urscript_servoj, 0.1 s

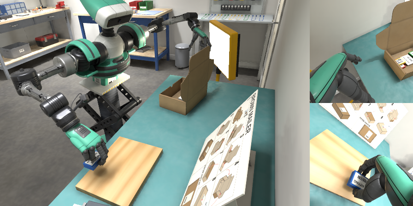R joints 77 93 -61 83 100 -58 -17, 505 -578 87, 2 -1 -100, 100 8 2, 35, tips 15 17 124, 24 66 125, 7 67 125, -10 41 57, -22 41 52. L joints 40 93 -11 113 107 -62 27, 486 311 187, -2 -42 -90, -100 7 -1, 96, tips 15 12 123, 24 -106 124, 6 -106 125, -10 -40 66, -21 -39 60. Torso joints 189. Base. Camera 971 -897 616, -48 70 -53, 84 54 -5
servoj([1.3452, 1.6219, -1.0610, 1.4452, 1.7485, -1.0190, -0.2991]) # right
rq_move(162) # right
set_thumb([0.015, 0.017, 0.124]) # right
set_index([0.024, 0.066, 0.125]) # right
set_middle([0.007, 0.067, 0.125]) # right
set_ring([-0.010, 0.041, 0.057]) # right
set_little([-0.022, 0.041, 0.052]) # right
servoj([0.6973, 1.6253, -0.1914, 1.9750, 1.8758, -1.0793, 0.4730]) # left
rq_move(0) # left
set_thumb([0.015, 0.012, 0.123]) # left
set_index([0.024, -0.106, 0.124]) # left
set_middle([0.006, -0.106, 0.125]) # left
set_ring([-0.010, -0.040, 0.066]) # left
set_little([-0.021, -0.039, 0.060]) # left
set_torso([0.189])
set_base([0.000, 0.000, 0.0000])

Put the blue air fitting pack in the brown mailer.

servoj([1.3691, 1.6274, -1.0057, 1.5632, 1.6627, -1.0813, -0.1383]) # right
rq_move(202) # right
set_thumb([0.017, 0.036, 0.121]) # right
set_index([0.023, 0.059, 0.123]) # right
set_middle([0.006, 0.059, 0.122]) # right
set_ring([-0.010, 0.042, 0.057]) # right
set_little([-0.021, 0.041, 0.052]) # right
servoj([0.6959, 1.6197, -0.1887, 1.9737, 1.8711, -1.0831, 0.4741]) # left
set_thumb([0.016, 0.013, 0.123]) # left
set_index([0.023, -0.106, 0.124]) # left
set_base([0.000, 0.000, -0.0002])
